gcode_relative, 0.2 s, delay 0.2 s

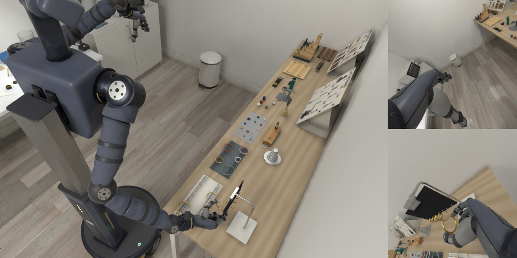R 61 -615 925, 97 -21 -11, -23 -92 -31, 28, tips 15 17 124, 15 75 125, 6 44 65, -10 42 58, -22 41 52. L 546 43 1322, 0 0 -100, -100 0 0, 96, tips 15 12 123, 21 -106 124, 4 -106 125, -13 -107 122, -28 -104 102. Base. Camera -421 -689 1945, 61 27 -74, 43 -90 3

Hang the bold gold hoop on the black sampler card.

T1 G91 G1 X0.2 Y-5.6 Z-0.1 A0.0 B-0.4 C0.0 S13.1
